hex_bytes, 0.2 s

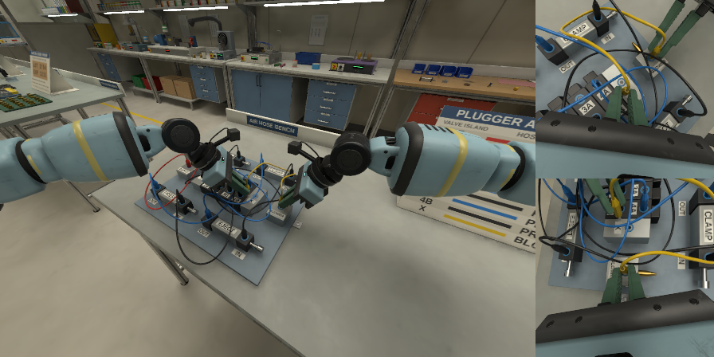R 45 359 325, -56 82 14, 26 1 97, 12. L -66 346 359, 57 82 8, 13 0 -99, 12. Base. Head -1 41. Camera 428, 0 65 76, 100 0 0

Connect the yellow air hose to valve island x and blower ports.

800800800800800800FFF87B7D3864800800800FFF800800800800800
